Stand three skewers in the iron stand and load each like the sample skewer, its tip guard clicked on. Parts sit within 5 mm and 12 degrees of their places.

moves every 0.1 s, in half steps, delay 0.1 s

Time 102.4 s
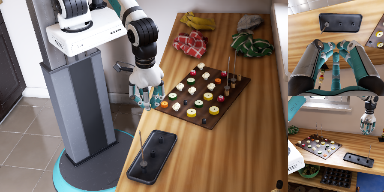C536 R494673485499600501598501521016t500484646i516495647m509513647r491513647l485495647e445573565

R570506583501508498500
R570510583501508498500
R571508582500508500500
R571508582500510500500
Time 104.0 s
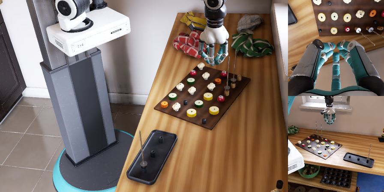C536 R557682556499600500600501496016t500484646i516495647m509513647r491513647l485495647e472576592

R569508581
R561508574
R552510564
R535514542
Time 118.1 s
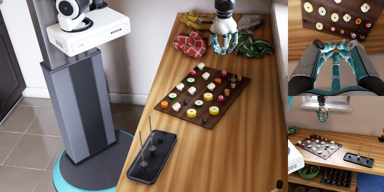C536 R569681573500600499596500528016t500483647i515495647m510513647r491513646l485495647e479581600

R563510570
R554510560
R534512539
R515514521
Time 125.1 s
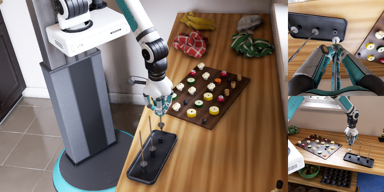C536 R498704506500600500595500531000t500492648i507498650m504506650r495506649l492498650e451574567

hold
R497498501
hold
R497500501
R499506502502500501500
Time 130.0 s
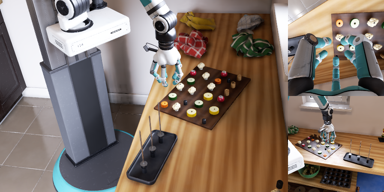C536 R510704559500600500600500495047t500469646i530490647m518525647r481526646l470490647e455563593

R515568577501510498500
R512572558500506500500
R506568539
R503552520
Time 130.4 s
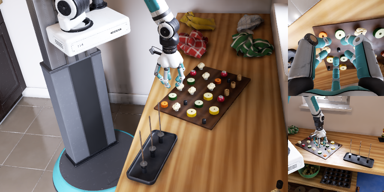C536 R513721574499600500599501489047t500469646i530490647m518525647r481526646l470490647e466570594

R499532508501500498500
R497514501
hold
hold
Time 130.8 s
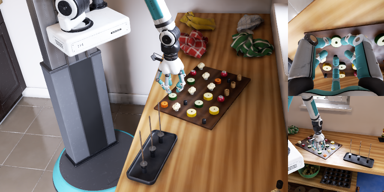C536 R513726575500600500599500489047t500469646i530490647m518525647r481526646l470490647e469573594

hold
hold
R497508501
R497520501
R497536501
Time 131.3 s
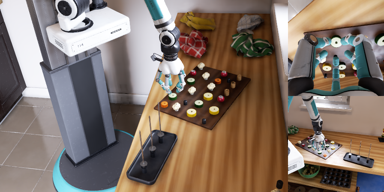C536 R513728575500600500599500489047t500469646i530490647m518525647r481526646l470490647e470574593

R497548501t500501500i498501500m499498500r501499500l502501500
R497542501t500505500i495502500m497496500r503496500l505502500
R497528501
R497512501t500505500i495501500m497496500r503496500l505502500
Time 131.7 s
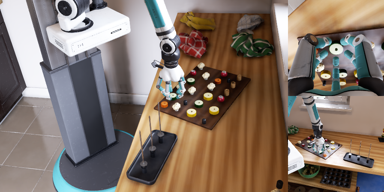C536 R513736575500600500599500489042t500471646i527491647m517523647r483524647l473491647e476580591

R496502500t500505500i495501500m497496500r503496500l505502500
Rt500505500i495501500m497496500r503496500l505502500
Rt500499500i495502500m499499500r501498500l505502500
Rt500502499i498501499m498497499r502498499l503501499
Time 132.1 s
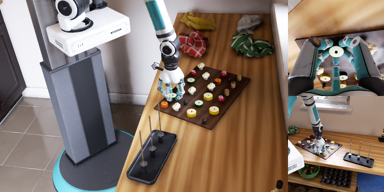C536 R513737575500600500599500489035t500475647i523492647m515520648r485521647l477493648e476581591

Rt500505497i494502496m495493496r504494496l507502496
Rt500509496i489504494m492489494r507490494l512503493
Rt500509496i487504494m491489493r508489494l513504493
R498492499r507490495
R497480501i488504494
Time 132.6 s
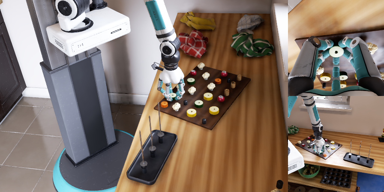C536 R513737575500600500599500489031t500476646i522493646m514519647r486519646l478493646e476581591

R493466495m493490494
R487452484l512504494
R473446464
R456448442
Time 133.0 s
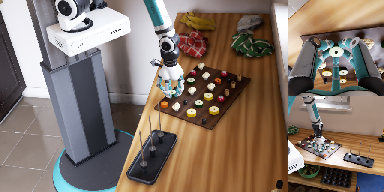C536 R512729573500600500599500489031t500477646i522493646m514519646r486519646l478493646e469574591

R446452425500502500500
R441452421
R443452420
R443452420
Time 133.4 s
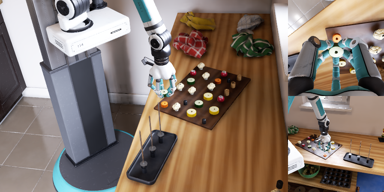C536 R501719557501600500599499488031t500477646i522493646m514519646r486519646l478493646e457567585

R446454419
R451452416
R455452413
R460452409
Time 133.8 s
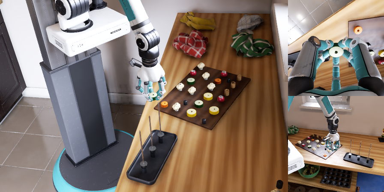C536 R490709539501600500599500488031t500477646i522493646m514519646r486519646l478493646e446564581

R465452409500502500500
R469452408
R474452408
R479452406
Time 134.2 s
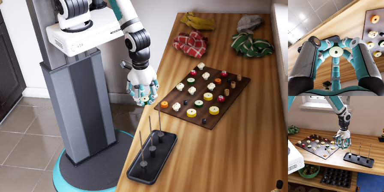C536 R483699519501600501599499487031t500477646i522492646m514519646r486519646l478493646e441564576

R483452405
R489452403
R492452405499502502500m493489494r506490495l511505494
R497452404
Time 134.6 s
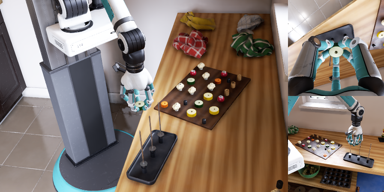C536 R481689498500600501599500487031t500477646i522492646m514519646r486519646l478493646e439568569

R499458405
R499466405
R498486418
R498512439
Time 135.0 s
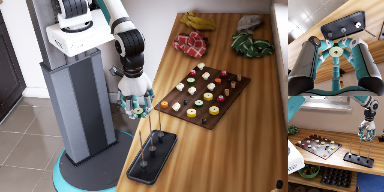C536 R481681477500600501599500486031t500477646i521492646m514519646r486519646l478493646e441577559

R498528463
R498530484
R499520497t500508496i489505494l512504494
hold
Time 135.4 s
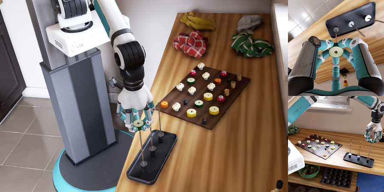C536 R481686470500600501599500486031t500477646i521492646m514519646r486519646l478493646e442582554

R499500502
hold
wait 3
R499498504
hold
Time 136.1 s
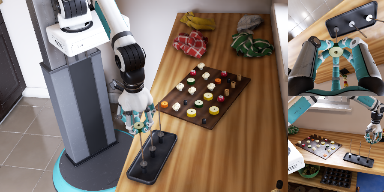C536 R481687470500600501599500486031t500477646i521493646m514519646r486519646l478493646e442582554

R499498502
hold
hold
R499508504t500507497i491504496m494490495r505491495l510504495
R499518504t500506498i493504497m495492496r504492497l508504497
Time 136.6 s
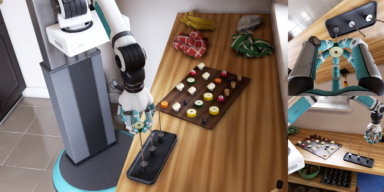C536 R481687470500600500599500486031t500477646i521493646m514519646r486519646l478493646e442583554

R499528504t500505498i494503497m496493496r503494497l507503497
R497536501t500505498i495503497l506503497
R497554501t500504498i496503498m497494497r503495497l506503497
R497568501499500497500
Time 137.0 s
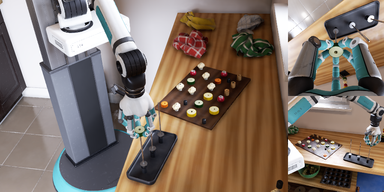C536 R481694470500600501599500486032t500476646i522493646m514519646r486519646l478493647e443586552

R497564501497500490500i496502499m497494498r502495498l505502498
R495550502496500483500
R492534503496500473500r502496498
R492528503494500465500i496502498m497495497l504502498
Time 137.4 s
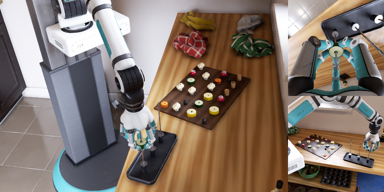C536 R481708470509600499599491487033t500476646i522493647m514519647r485520646l478493647e441588549

R491524501494500461500
R493526502494498461500
R493532502495498464500t500503499
R493538502495500468500i497502499
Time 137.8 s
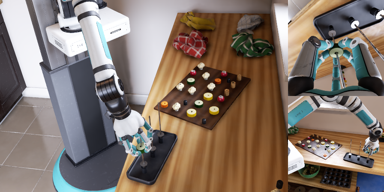C536 R481713470535593495593464488033t500477645i522493646m514520647r485521647l477494646e434588546

R495554502495500479500i498502499
R499566504499500491500r502493498
R503558503
R501542503t500502499m498495498r502494498l504500499
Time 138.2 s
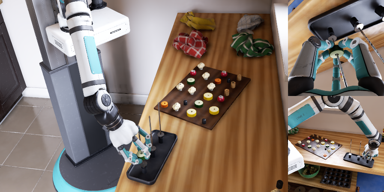C536 R480724470546588494588453489034t500477646i522494646m514521647r485523647l477494646e433595542

R499522502t500501500i499500500m499498499r501498499l501500500
Rt500500499i501500500m500501500r500501500l499500500
Rt500499500
R501500503t500499500i501500500m501500500r499500500l499500500
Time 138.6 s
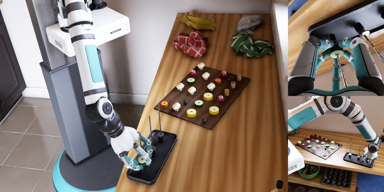C536 R480728470547588494588453489036t500477645i522493646m515522647r485524648l476494647e433597541

Rt500499500i501500500m501500500r499500499
Rt500497500i503499500m502502500r498502499l497499500
Rt500492500i508497500m504505499r495505499l492496499
Rt500491501l492496500
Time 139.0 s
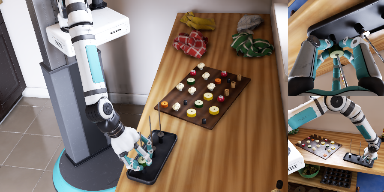C536 R480728470547588494588453489040t500474646i524493646m516523647r483525647l474494647e433597541

R499494502t500494501i506497501m503503500r497502500l495497500
R499484502
R499466502r500499500l500499500
R497442501i501500500
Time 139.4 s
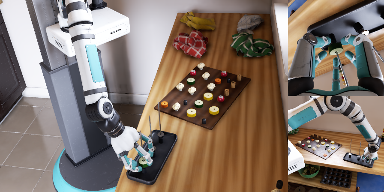C536 R481726470547588494588453489052t500467647i531490647m519527647r480528647l468490646e433595542

R497420501499500502500
R499402502502500512500
R503394503504500523500
R504392501505500532500
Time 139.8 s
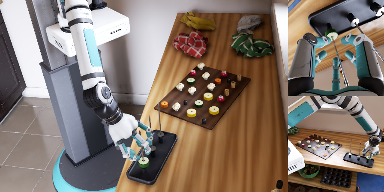C536 R480705470539592495591460488051t500467647i532490647m519527647r480528647l468490646e433583550

R504394501505500536500t500502500i498500500m499498500r501498500l502501500
R506394502505500536500t500503499i496501499m498496499r502497499l503501499
R510402508505500536500t500501500i499500500m500499500r501500500l500500501
R519418527506502535500r501499500l500500501
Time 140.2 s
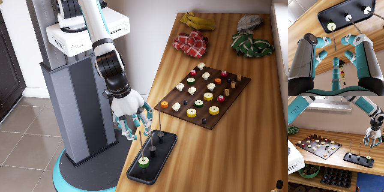C536 R481686471517598497598482487047t500469646i530490646m518525647r481526646l470490646e437577557

R533442547504504527500m500501500
R548474568502508516500l501500500
R556500582502512507500
R558518587501516503500
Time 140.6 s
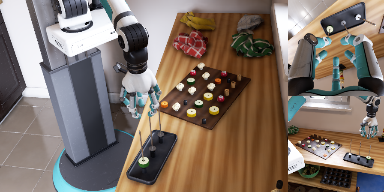C536 R489677482501600499598499482047t500468646i530490647m518526647r482526646l470490647e443572565

R558528587502516501500
R557534585501516498500
R557536585501516498500
R557534585501516498500
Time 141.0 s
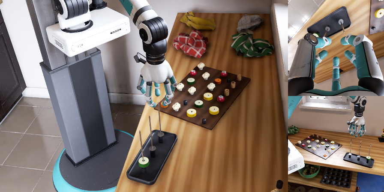C536 R501683501500600499596500470047t500468646i530490647m518526647r482526646l470490647e448569572

R557534585501516498500
R555534584501516498500
R555534584500516500500
R555534584502516501500
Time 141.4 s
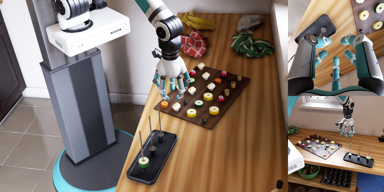C536 R514691519500600499591500459047t500468646i530490647m518526647r482526646l470490647e455569578

R555534584503516499500
R555536584501516498500
R555536584501516498500
R554540581501516498500
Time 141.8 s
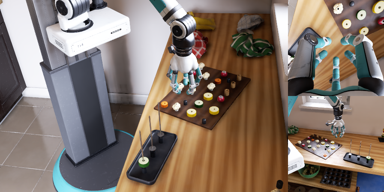C536 R527699538500600499585500448047t500468646i530490647m518526647r482526646l470490647e463572584

R551548578501514498500
R547562572500512500500
R539570560500508500500
R526576543501504498500
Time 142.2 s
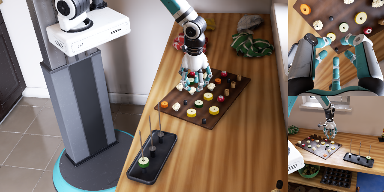C536 R538711554499600499580500440047t500468646i530490647m518526647r482526646l470490647e473579588

R514570525
R504550512
R499528504
R498510499
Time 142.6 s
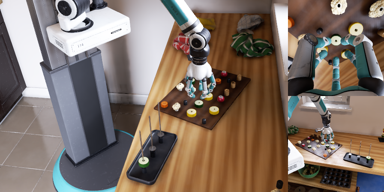C536 R541725559500600500579500439047t500468646i530490647m518526647r482526646l470490647e479586587

R498500499
hold
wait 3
R496498499
hold
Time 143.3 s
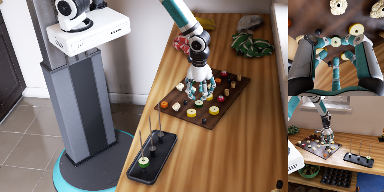C536 R541726559500600500579500439047t500468646i530490647m518526647r482526646l470490647e479586587

hold
R496506500
R496520500
R496538500
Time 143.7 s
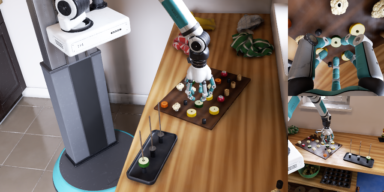C536 R541728559500600500579500439047t500468646i530490647m518526647r482526646l470490647e479588587

R496550500t500502500i499501500m499498500r501499500l503501499
R496542500t500505500i495502500m498496500r503496500l506502499
R497528501500500500500
R497512501t500505500i495501500m497496500r503496500
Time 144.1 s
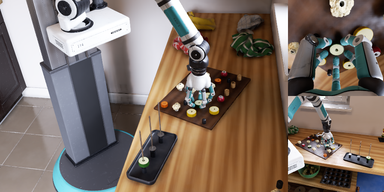C536 R540737559500600500579500439041t500472647i527491647m517523647r483523646l474491646e483594585

Rt500505500i495501500m497496500r503496500l504501500
Rt500505500i495501500m497496500r503496500l504501500
Rt500499500i495502500m500499500r503496500
Rt500499500i500501500r500500499l504502501
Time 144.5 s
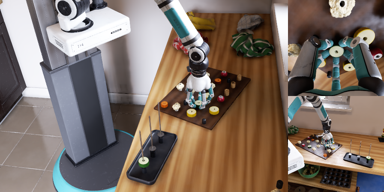C536 R540737559500600500579500439035t500474647i523492648m515521647r485520647l477492647e483594585

R498498499t500504498i496502498m497496498r502496498l502501499
R498496499t500508497i491503495m494492496r505493496l507503496
R498486499t500511496i486504493m491488494r508489494l511504493
R497470501m492488494r508489494
R497442501
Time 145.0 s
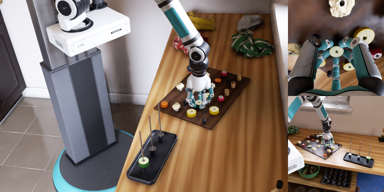C536 R540735559500600500579500439031t500477646i522493646m514520647r486519646l479493646e482592585

R496416499500498500500
R489400489500496500500i488504494
R481396477500494500500
R467404459500492500500
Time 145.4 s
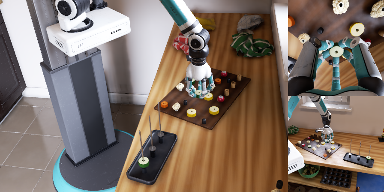C536 R539718557500600500580499441031t500477646i522493646m514519646r486519646l479493646e473580588

R456416442500492500500
R444432429502492501500
R439442420501490503500
R436452417499490502500
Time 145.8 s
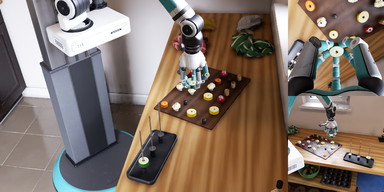C536 R530701544500600500584500446031t500477646i522493646m514519646r486519646l479493646e462571584

R436458417500492500500
R434460416500492500500
R435460414499490502500
R435460414497490501500
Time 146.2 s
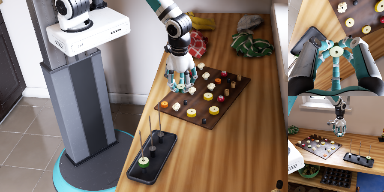C536 R516692525500600501588500452031t500477646i522493646m514519646r486519646l479493646e454569579

R434460416500490500500
R434460416500492500500
R435460414500492500500r508489494l509504495
R435466414500492500500
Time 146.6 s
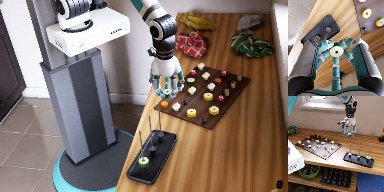C536 R503684507500600501591500458031t500477646i522493646m514519646r486519646l479493646e447568573

R436476417499494502500
R446502434497496501500
R463524453
R480534475
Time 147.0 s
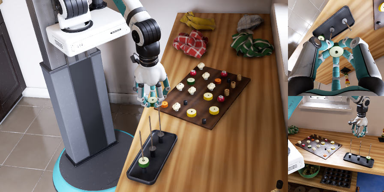C536 R491682490500600500592500462031t500477646i522493646m514519646r486519646l479493646e444572566

R491528490
R496516500
Rt500509496m494488494r507489494l509504496
hold
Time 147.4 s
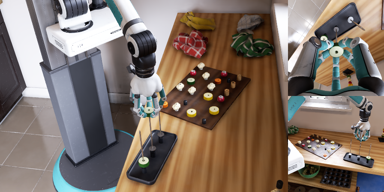C536 R489687488500600500592500462031t500477646i522493646m514519646r486519646l479493646e444573564

hold
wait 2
R499508502t500508496i491504496m495490495r506491495l506503497
R499518502t500506497i492503497m496492496r505492496l504503498
R499528502i493503497r504493496l504502498
